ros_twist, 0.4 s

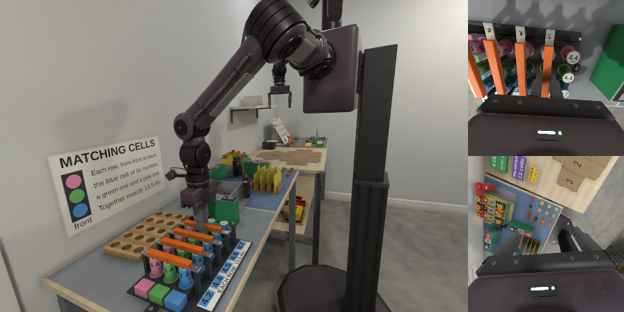R 381 -318 404, -1 0 -100, -82 -57 1, 110. L 289 546 86, 0 0 -100, 15 -99 0, 14. Base. Camera -103 951 407, 54 -81 -22, -84 -54 -5

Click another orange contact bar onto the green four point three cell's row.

right_twist: {linear: {x: -0.001, y: 0.000, z: 0.000}, angular: {x: 0.00, y: 0.00, z: 0.00}}
right_gripper: {position: 0.110}
left_twist: {linear: {x: -0.001, y: 0.000, z: 0.000}, angular: {x: 0.00, y: 0.00, z: -0.02}}
left_gripper: {position: 0.026}
cmd_vel: {linear: {x: 0.000, y: 0.000}, angular: {z: 0.000}}
